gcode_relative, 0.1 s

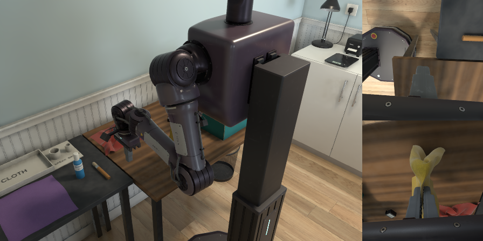R 306 -27 934, 31 -1 -95, 3 100 0, 3. L 318 244 931, -1 0 -100, 100 -2 -1, 0. Base. Camera -505 721 1720, 62 -56 -55, -67 -74 0

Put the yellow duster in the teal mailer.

T1 G91 G1 X4.2 Y-20.6 Z6.0 A-0.1 B-1.5 C0.4 S0.0
T2 G91 G1 X-0.1 Y-0.4 Z0.1
